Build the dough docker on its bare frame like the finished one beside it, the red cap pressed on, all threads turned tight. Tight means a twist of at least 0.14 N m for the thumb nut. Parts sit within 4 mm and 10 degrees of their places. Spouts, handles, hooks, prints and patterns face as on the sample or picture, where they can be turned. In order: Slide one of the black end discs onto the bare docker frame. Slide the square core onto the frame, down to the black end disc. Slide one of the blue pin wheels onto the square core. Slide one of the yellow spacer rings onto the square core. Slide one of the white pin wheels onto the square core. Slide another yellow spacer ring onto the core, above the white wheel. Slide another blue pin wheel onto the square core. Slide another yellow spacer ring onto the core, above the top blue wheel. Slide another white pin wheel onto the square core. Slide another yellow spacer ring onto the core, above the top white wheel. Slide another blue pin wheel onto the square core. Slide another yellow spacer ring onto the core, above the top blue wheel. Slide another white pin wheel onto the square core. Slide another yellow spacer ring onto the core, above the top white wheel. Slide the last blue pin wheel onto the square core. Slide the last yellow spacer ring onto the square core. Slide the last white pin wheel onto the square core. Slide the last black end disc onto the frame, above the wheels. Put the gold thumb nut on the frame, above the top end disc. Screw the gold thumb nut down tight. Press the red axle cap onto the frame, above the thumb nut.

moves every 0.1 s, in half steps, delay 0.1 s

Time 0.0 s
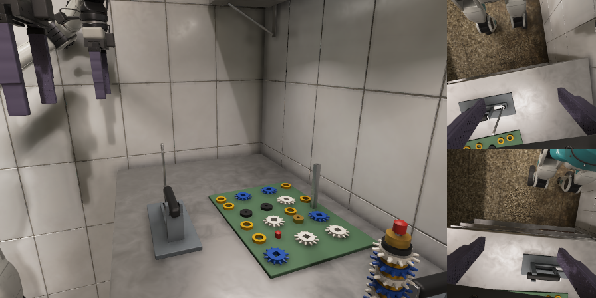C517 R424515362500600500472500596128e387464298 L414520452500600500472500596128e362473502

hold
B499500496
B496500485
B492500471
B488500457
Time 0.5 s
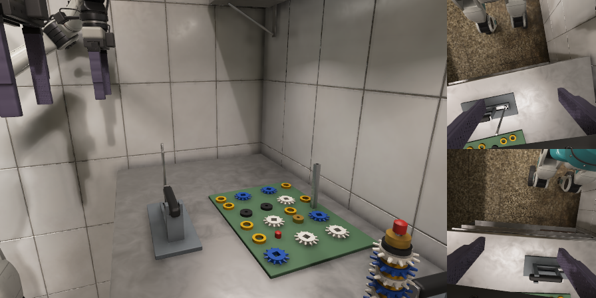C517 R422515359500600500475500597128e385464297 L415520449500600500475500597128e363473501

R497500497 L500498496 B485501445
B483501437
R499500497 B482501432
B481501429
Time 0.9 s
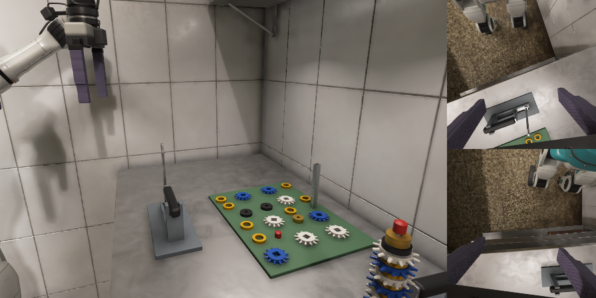C517 R406515340500600500493500600128e362464286 L416520429500600500492500600128e373473491

B481502429
B482502433
B484501440
B487500450
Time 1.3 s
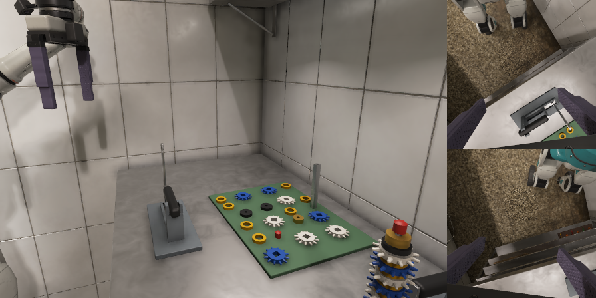C517 R384515321500600500514500599128e328464278 L412520406500600500514500599128e384473475

R502500501 B490500462
B494500475
R503500503 L501502503 B498500489
L503502503 B505500497
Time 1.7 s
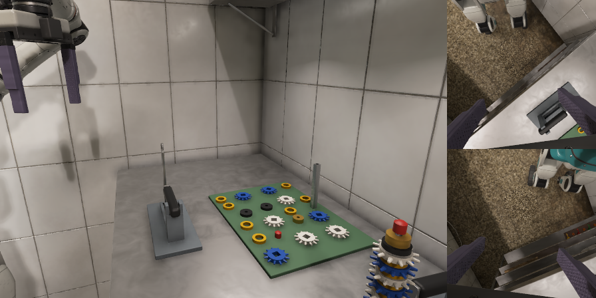C517 R372515313500600500524500597128e309464276 L409520395500600500524500597128e389473465

R504500501 B516500496
B529500490
B540500486
B549499483
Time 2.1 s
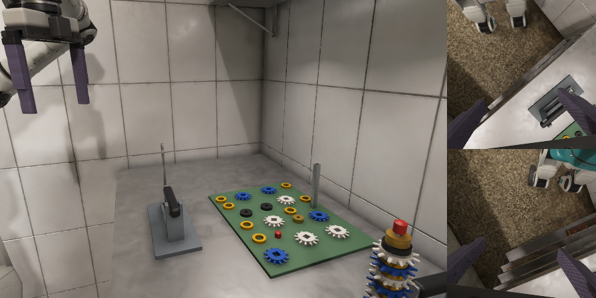C517 R379515310500600500526500597128e314464275 L417520391500600500526500597128e397473462

B556499480
B561499478
L501500498 B563499477
B562499478
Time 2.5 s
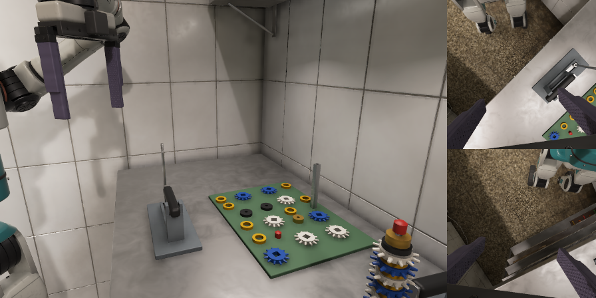C517 R399515298500600500532500595128e330464268 L442520377500600500532500595128e424473450

R498500499 B559499479
B554499481
L497500501 B546499484
B536499487
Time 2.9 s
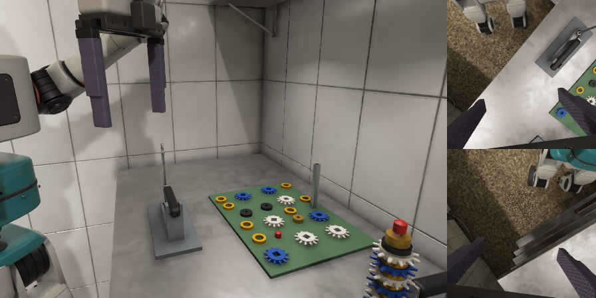C517 R417515285500600500538500592128e347464259 L465520361500600500538500593128e453473434

B525499491
B513500495
B503500500
B499500506
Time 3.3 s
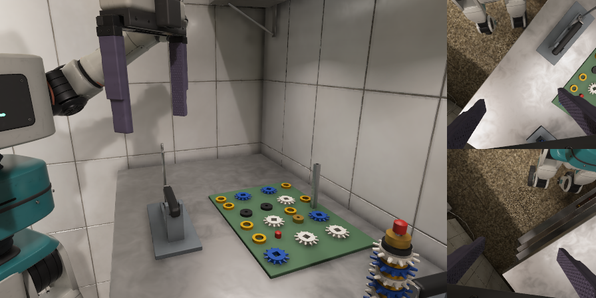C517 R424516280500600500540500592128e354464254 L474520354500600500540500592128e466473427

B499500513
B500500520
B501500526
R502500501 L501500503 B501500532
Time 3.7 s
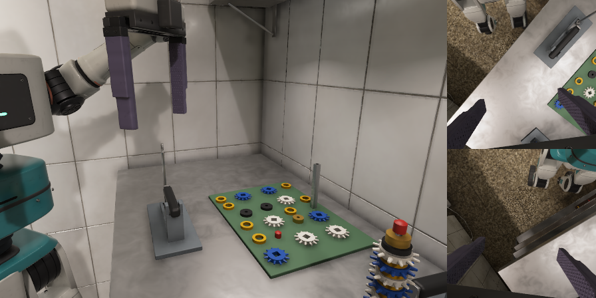C517 R427515283500600500536500593128e358464254 L474520360500600500536500593128e463473431

R501500503 B500500539
B500500545
B500500550
B500500555
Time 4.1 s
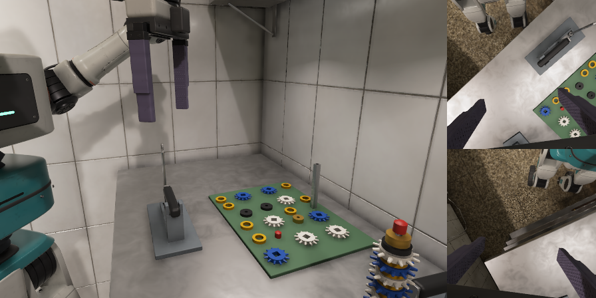C517 R438515292500600500524500597128e373464255 L475520374500600500523500597128e456473442

B500500560
L499500502 B500500564
R502500501 B500500568
B500500572
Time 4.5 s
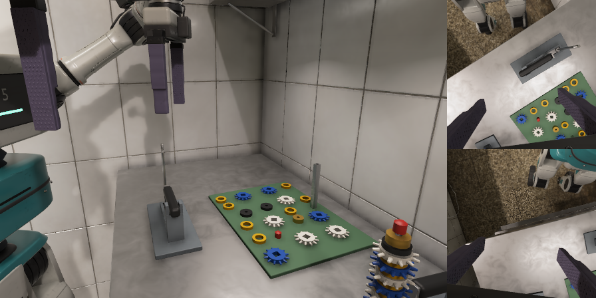C517 R453515307500600500505500600128e394464258 L472520395500600500505500600128e442473458

B500500575
B499500577
B499500580
B500500581
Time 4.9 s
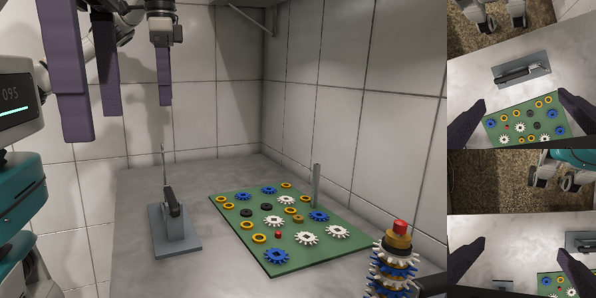C517 R466516330500600500481500598128e420464268 L464520420500600500481500598128e420473473

B500500582
B500500583
B500500583
B500500581
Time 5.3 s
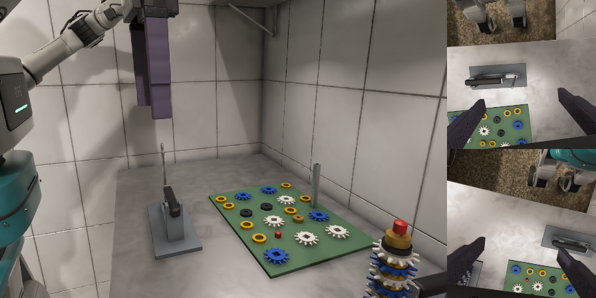C517 R473515357500600500457500590128e445464286 L449520444500600500457500590128e393473484

B500500580
B500500579
B500500577
B499500573
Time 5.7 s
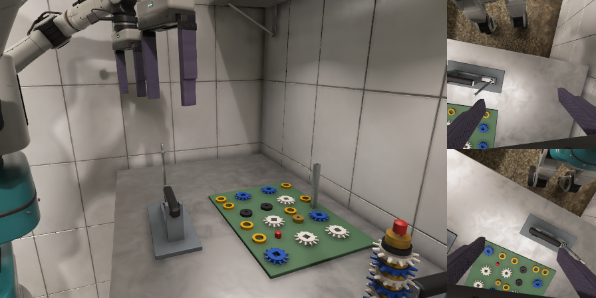C517 R474515381500600500438500579128e464464309 L432520461500600500438500579128e364473488

B499500570
B500500567
B500500563
R500500500 B500500557
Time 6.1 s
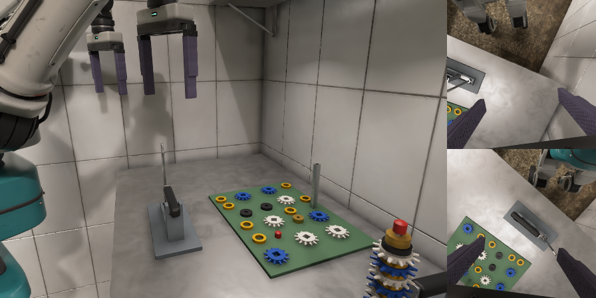C517 R469515408500600500421500561128e476464332 L408520474500600500421500561128e339473485

B500500552
B500500547
B500500542
B500500536
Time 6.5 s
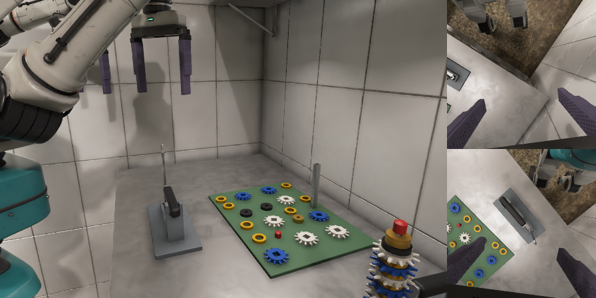C517 R462515424500600500412500548128e481464351 L392520480500600500412500548128e321473479

B500500530
R501500498 B500500523
L503500499 B500500516
R503500499 B500500510
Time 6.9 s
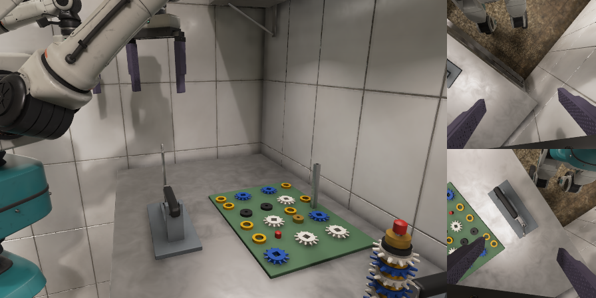C517 R457515432500600500409500540128e483464362 L382520482500600500408500540128e311473475

hold
hold
hold
hold
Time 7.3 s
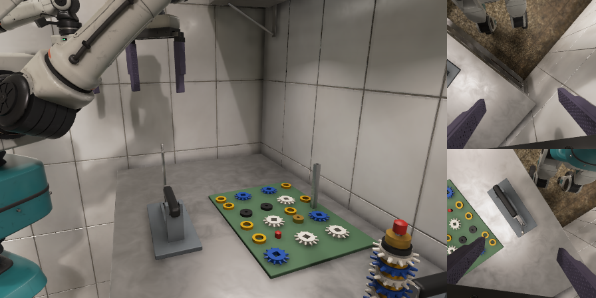C517 R457515433500600500408500539128e483464364 L381520482500600500408500539128e309473474

R504500500
R514500497501500498500
R524500494501500496500e499500485
R531500492501502496500e499498478
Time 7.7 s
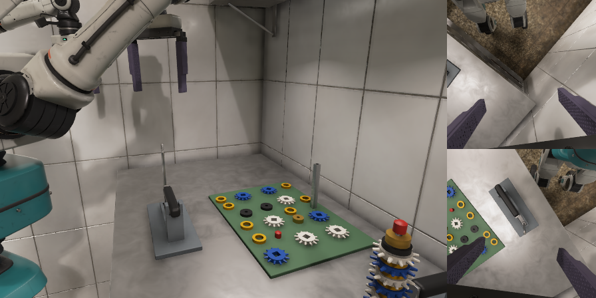C517 R458515433500600500408500539128e483464363 L381520482500600500408500539128e309473474

R538500491504502495500e501500475
R545500487505500493500e500502470
R551500483503500493500e501504468
R557500479503500493500e503506465
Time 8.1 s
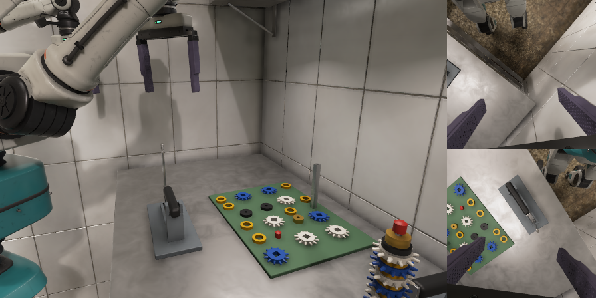C517 R468515430505600503408503540128e483464358 L381520482500600500408500539128e309473474

R565504473503500493500e503510458
R569506468503500493500e502512456
R571510465503500493500e502516454
R573514459502498494500e503520452
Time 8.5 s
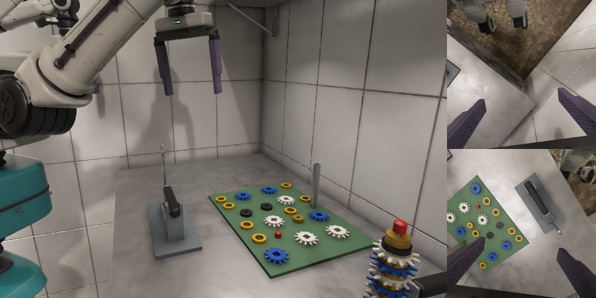C517 R481516425509599505409506540128e484467349 L381520482500600500408500539128e309473474

R572518454500496494500e503524452
R571524452500496494500e502528454
R568532450498494495500e504532455
R562538448497490497500e505536457
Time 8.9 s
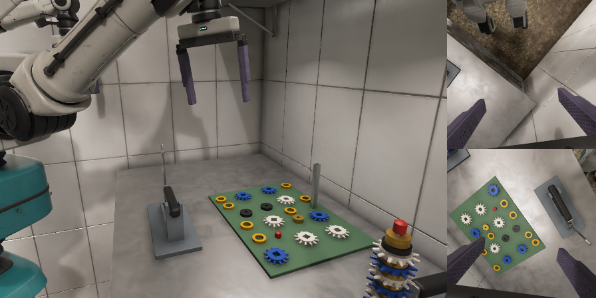C517 R499521414513599507408509537128e485473337 L381520482500600500408500539128e309473474

R557546451496488499500e506540460
R552554453496486499500e509546465
R545560459494482500500e509546471
R537566465493478502500
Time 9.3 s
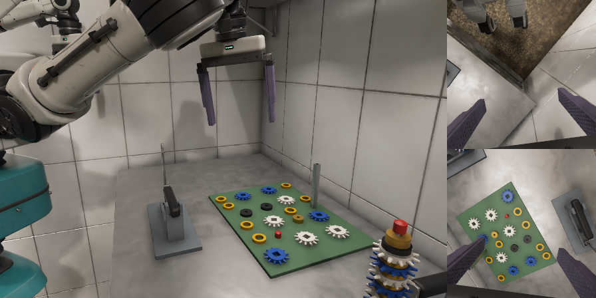C517 R511532403513599507404510527128e487483328 L381520482500600500408500539128e309473474

R529570473493474502500
R522572481494472500500e512552490
R515572488493468502500e517560496
R509572499493464502500e518558504
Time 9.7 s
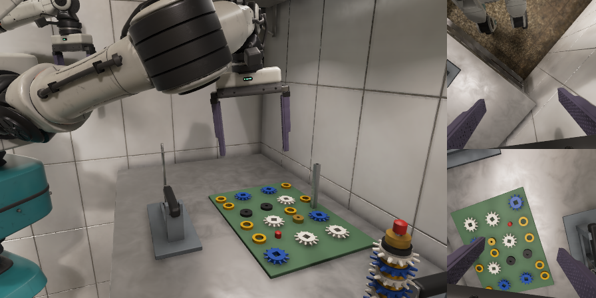C517 R517546398510599505401510510128e490494324 L381520482500600500408500539128e309473474

R504572508492462499500e517550513
R497568514490460498500e517546517
R495560519490458498500e519546522
R495554526491456497500e518540526
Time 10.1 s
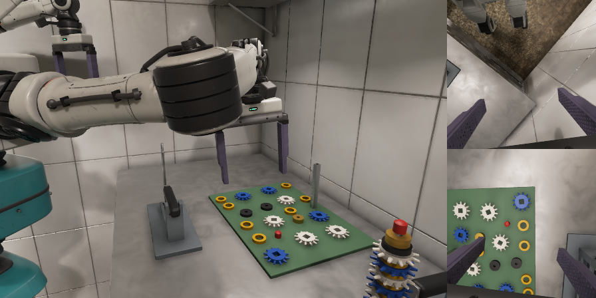C517 R517562399509600502403509479128e493506326 L381520482500600500408500539128e309473474

R493550530491456495500e517530530
R491544531491454495500e514524531
R493536531489454494500e513522533
R494532532490456492500e512518536
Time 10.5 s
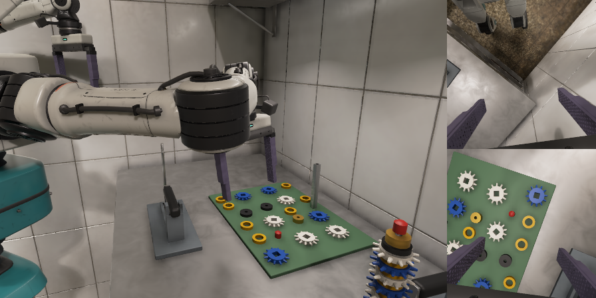C517 R516574407513599498419509443128e497513333 L381520482500600500408500539128e309473474

R496526533491458490500e511508534 Le500498500
R497518531489458489500e513504535
R500510534488456487500e511498538 Le501500498
R501510530488462487500e511496534
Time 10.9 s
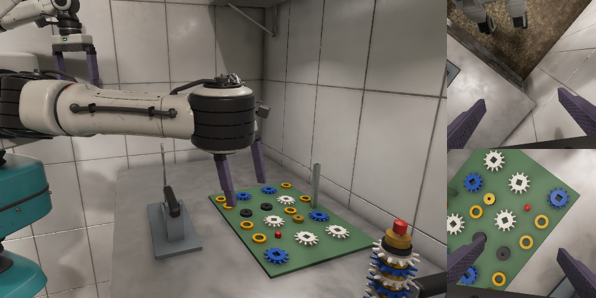C517 R515579414521598495443508419128e499516341 L381520482500600500408500539128e309473474

R504506525490466488500e507494528 Le500502500
R503502520492468488500e504494523
R506498519492472488500e503490520 Le498500499
R504500517491476490500e501488520
